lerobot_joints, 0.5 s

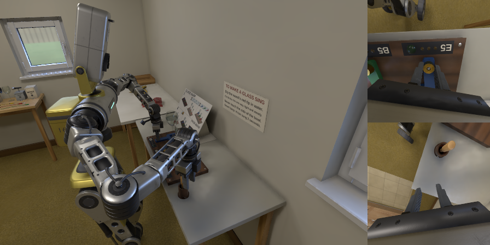R joints 66 60 -69 113 79 -94 91, 400 -260 182, 0 0 -100, 65 76 0, 37. L joints 71 80 -110 126 -118 62 -128, 276 322 51, 0 0 -100, 2 100 0, 27. Torso joints 461. Base. Camera 324 -833 746, 10 88 -46, 99 -14 -5
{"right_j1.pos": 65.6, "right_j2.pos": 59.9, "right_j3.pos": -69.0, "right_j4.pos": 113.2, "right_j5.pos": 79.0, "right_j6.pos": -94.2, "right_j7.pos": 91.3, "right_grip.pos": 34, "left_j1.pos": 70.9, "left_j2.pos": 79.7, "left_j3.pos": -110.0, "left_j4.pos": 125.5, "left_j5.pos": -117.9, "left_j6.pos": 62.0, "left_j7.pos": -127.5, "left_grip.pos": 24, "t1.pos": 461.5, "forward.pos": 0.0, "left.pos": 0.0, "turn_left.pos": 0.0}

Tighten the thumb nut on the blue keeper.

{"right_j1.pos": 65.6, "right_j2.pos": 59.9, "right_j3.pos": -69.0, "right_j4.pos": 113.2, "right_j5.pos": 79.0, "right_j6.pos": -94.2, "right_j7.pos": 91.3, "right_grip.pos": 34, "left_j1.pos": 70.0, "left_j2.pos": 79.5, "left_j3.pos": -109.1, "left_j4.pos": 125.8, "left_j5.pos": -118.4, "left_j6.pos": 62.0, "left_j7.pos": -139.3, "left_grip.pos": 38, "t1.pos": 461.5, "forward.pos": 0.0, "left.pos": -0.1, "turn_left.pos": 0.0}
